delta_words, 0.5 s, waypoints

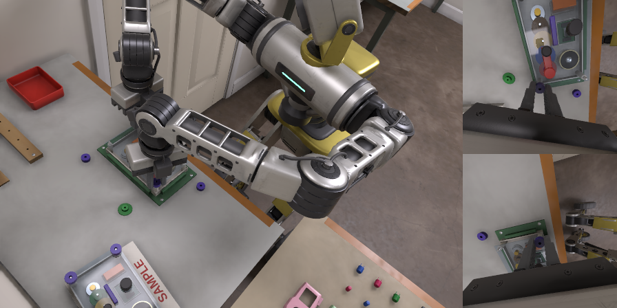R -101 680 595, 0 100 0, 65 0 76, 18. L -39 680 428, 0 100 0, 90 0 43, 18. Base. Camera 737, 15 78 60, 98 -18 0

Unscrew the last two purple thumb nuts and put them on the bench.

R right 0 ccw 68 close 18 L ccw 68 close 17 B500500500
